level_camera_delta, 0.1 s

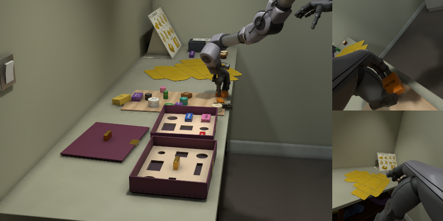R 654 342 2242, -56 82 6, -43 -36 83, 96, tips 15 -12 123, 26 105 124, 5 106 125, -16 106 122, -40 102 103. L 257 644 2088, 0 100 0, -54 0 -84, 41, tips 15 -19 124, 23 -75 125, 5 -75 125, -11 -40 63, -27 -38 57. Base. Camera 676, 0 33 94, 100 0 0

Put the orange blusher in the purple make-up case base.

R500500500 L500491500500500500485t501488498i499506499m500507499r500500497l500500498 B500500500
